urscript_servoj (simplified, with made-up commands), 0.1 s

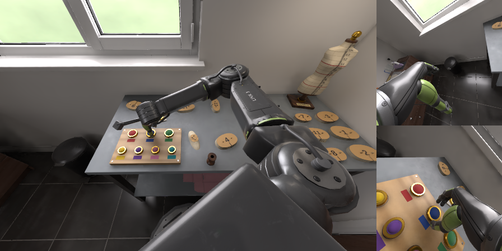R joints 88 35 -102 111 -134 79 -86, 500 -109 48, 0 0 -100, 99 -16 0, 50, tips 15 14 125, 23 79 125, 6 79 125, -10 40 66, -21 39 60. L joints 113 76 -69 99 88 -98 22, 424 418 361, 0 0 -100, -100 0 0, 96, tips 15 12 123, 21 -106 124, 4 -106 125, -13 -107 122, -28 -104 102. Torso joints 317. Base. Head -35 49. Camera 85 -43 523, 53 -38 -76, -57 -82 0
right: servoj([1.5401, 0.6064, -1.7751, 1.9442, -2.3341, 1.3759, -1.4978])
right: rq_move(123)
right: set_thumb([0.015, 0.014, 0.125])
right: set_index([0.023, 0.079, 0.125])
right: set_middle([0.006, 0.079, 0.125])
right: set_ring([-0.010, 0.040, 0.066])
right: set_little([-0.021, 0.039, 0.060])
left: servoj([1.9795, 1.3334, -1.2050, 1.7329, 1.5381, -1.7132, 0.3879])
left: rq_move(0)
left: set_thumb([0.015, 0.012, 0.123])
left: set_index([0.021, -0.106, 0.124])
left: set_middle([0.004, -0.106, 0.125])
left: set_ring([-0.013, -0.107, 0.122])
left: set_little([-0.028, -0.104, 0.102])
set_torso([0.317])
set_base([0.000, 0.000, 0.0000])
set_head([-0.6111, 0.8604])

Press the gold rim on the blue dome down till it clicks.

right: servoj([1.5399, 0.6059, -1.7752, 1.9483, -2.3347, 1.3792, -1.4948])
right: rq_move(181)
right: set_thumb([0.015, 0.026, 0.125])
right: set_index([0.023, 0.067, 0.125])
right: set_middle([0.006, 0.067, 0.125])
set_base([0.000, 0.000, 0.0001])
